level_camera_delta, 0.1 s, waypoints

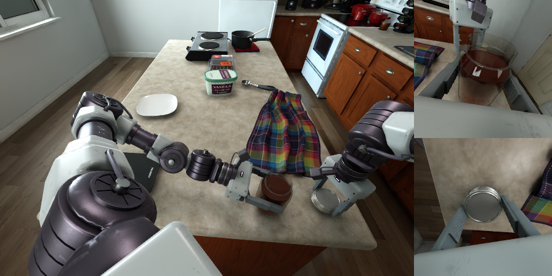R 347 512 285, -1 100 -1, -26 0 97, 72. L 194 462 276, 94 18 -29, -30 0 -95, 82. Camera 1454, 0 68 73, 100 0 0

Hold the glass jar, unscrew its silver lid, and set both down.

R500519500500501500491 L499481499499500500491
